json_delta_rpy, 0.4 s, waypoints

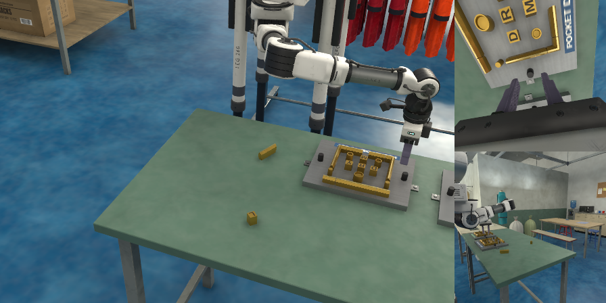R 463 487 96, 0 0 -100, -100 2 0, 40. Base. Camera 1742 478 927, -76 -31 -57, -39 92 1

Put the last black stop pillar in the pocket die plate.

{"arm": {"position": {"x": -16.2, "y": -78.3, "z": 59.2}, "rotation": {"roll": -0.6, "pitch": -0.1, "yaw": -12.8}, "grip": 0.99}, "base": {"forward": 0.0, "left": -0.1, "turn_left": 0.0}}
